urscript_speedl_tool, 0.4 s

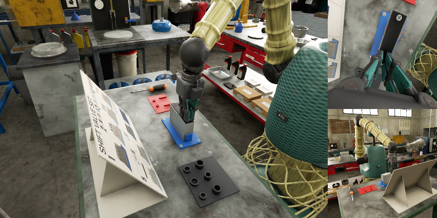R 89 432 564, -1 100 1, 91 0 42, 9. Camera 554, 0 59 81, 100 -1 0

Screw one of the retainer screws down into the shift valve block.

speedl(in_tool([-0.013, 0.026, 0.002, -0.05, 0.00, 2.17]), a=5)
rq_move(255)
